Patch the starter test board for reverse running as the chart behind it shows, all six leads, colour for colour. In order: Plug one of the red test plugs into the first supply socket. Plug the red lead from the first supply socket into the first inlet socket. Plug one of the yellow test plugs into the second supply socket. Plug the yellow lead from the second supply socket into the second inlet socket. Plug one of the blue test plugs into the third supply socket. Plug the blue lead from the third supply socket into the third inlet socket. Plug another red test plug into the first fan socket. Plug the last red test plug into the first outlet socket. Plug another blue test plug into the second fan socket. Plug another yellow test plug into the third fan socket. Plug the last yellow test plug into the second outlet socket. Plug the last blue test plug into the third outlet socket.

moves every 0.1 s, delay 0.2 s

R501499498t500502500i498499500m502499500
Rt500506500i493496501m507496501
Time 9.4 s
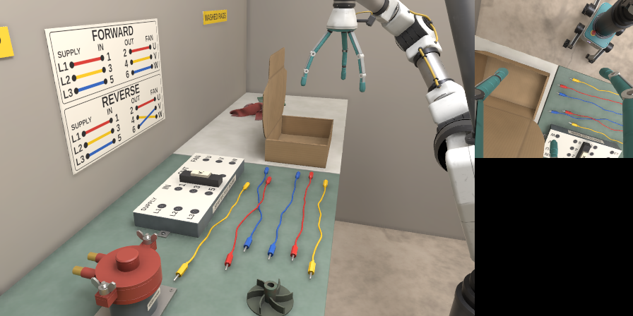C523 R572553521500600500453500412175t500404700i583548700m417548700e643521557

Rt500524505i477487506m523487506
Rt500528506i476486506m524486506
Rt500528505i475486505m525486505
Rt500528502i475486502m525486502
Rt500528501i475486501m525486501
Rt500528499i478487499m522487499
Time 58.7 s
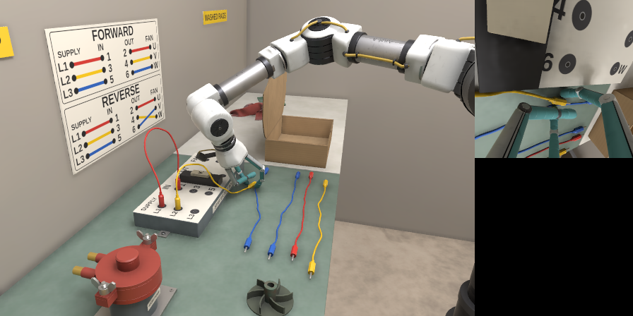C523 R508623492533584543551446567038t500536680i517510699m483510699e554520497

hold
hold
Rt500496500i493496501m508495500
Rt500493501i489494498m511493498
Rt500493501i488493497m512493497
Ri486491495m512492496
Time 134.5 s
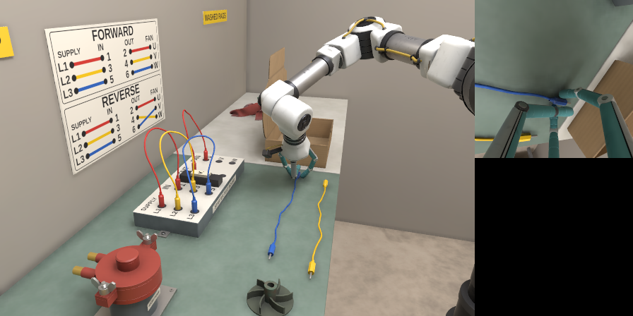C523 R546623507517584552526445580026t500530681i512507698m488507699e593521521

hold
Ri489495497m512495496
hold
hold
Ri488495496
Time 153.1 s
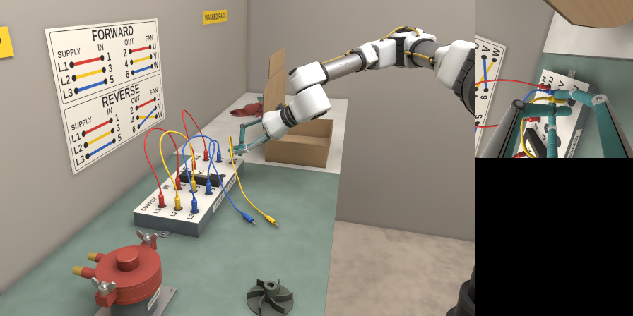C523 R496602514427557538546582464020t500528681i510502699m489503699e622528527

hold
hold
hold
hold
R501501498
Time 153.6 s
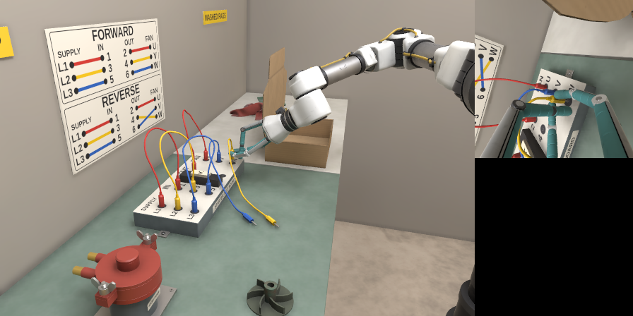C523 R496604514427557538545582465020t500528681i510502699m489502699e622529527

R501504498500501500500
R500506497500507500500
R499507496500514500500
R498507494500520500500
R498507494500521500500e449499492
R499503496501516500500
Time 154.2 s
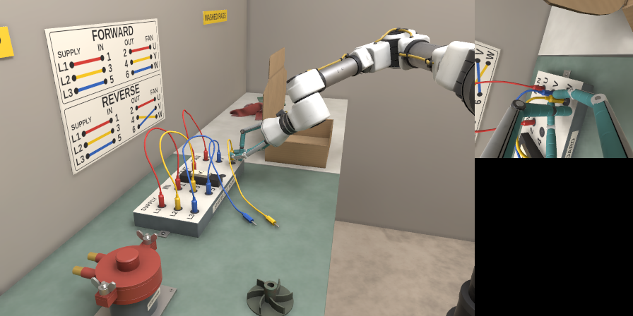C523 R497606514431557544542582461019t500528681i509499698m489500699e618529527

hold
R501502499
hold
hold
hold
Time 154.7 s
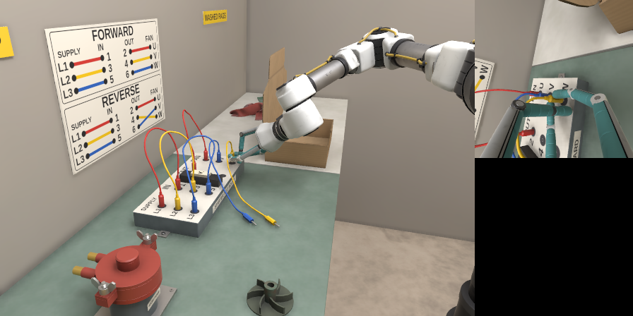C523 R497607514439557556535582455019t500528681i509498698m489499698e604528525

Ri508505499m491505500
Ri507504498m492505499
Rm493504498
Ri509507501m495505500
Ri504507503m499505502
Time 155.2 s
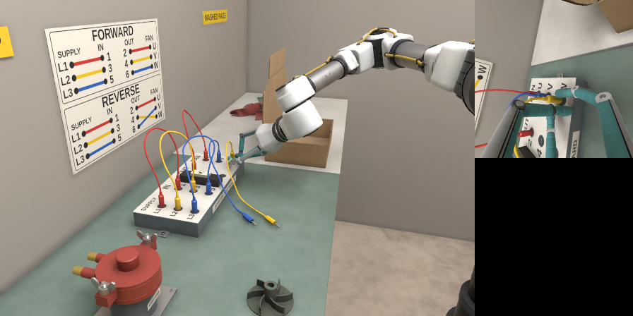C523 R497608514439557556535582455028t500528681i515502696m482504697e604528525

Ri501506503m501505503
Rm503503502
Ri498501501
hold
hold
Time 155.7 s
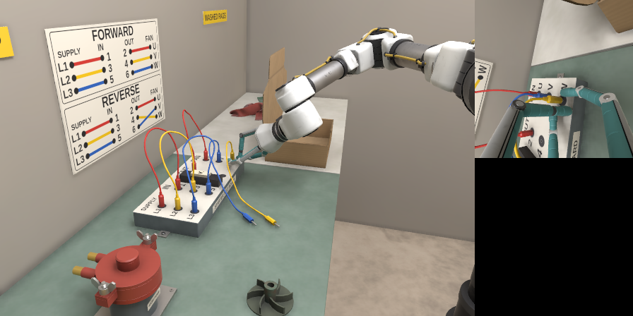C523 R497608514439557556535582455033t500528681i518509699m482510700e604528525

R498486501501499498500
R495474503502497495500
R488469509503495493500
R484474512503495493500
R486486510502496495500
R491496506
